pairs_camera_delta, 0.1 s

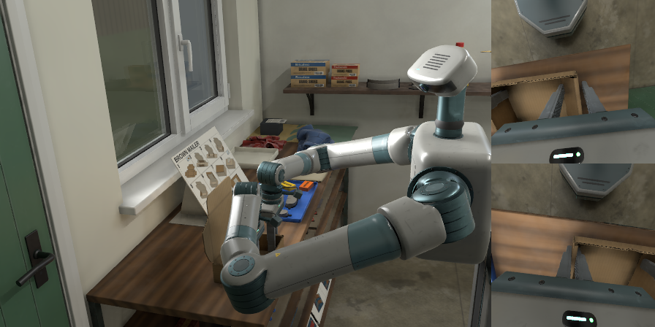R 89 273 1572, 4 93 35, -33 35 -88, 9. L 20 327 1390, 6 93 35, -33 35 -88, 45. Base. Camera 821, -6 -94 -34

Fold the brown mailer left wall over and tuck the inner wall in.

R: position x=+0 y=+3 z=+2 rotation rx=+0.2 ry=-0.1 rz=-0.1 grip=-9 | L: position x=+1 y=+16 z=+3 rotation rx=-0.3 ry=+0.0 rz=+0.1 grip=-1 | base forward=+0 left=+0 turn_left=+0.0
